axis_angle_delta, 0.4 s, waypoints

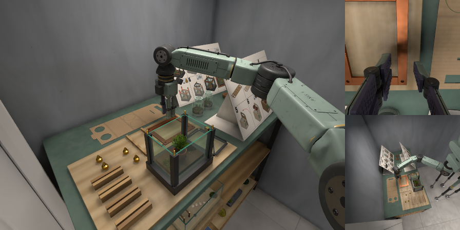R 821 -87 62, 0 0 -100, 100 3 0, 34. Base. Camera 312 295 444, 66 -53 -53, -63 -77 -1

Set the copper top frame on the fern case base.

position: 0.0 0.0 -3.0; rotation: 0.75 -0.66 0.06 0.1
base: 0.0 0.0 0.0
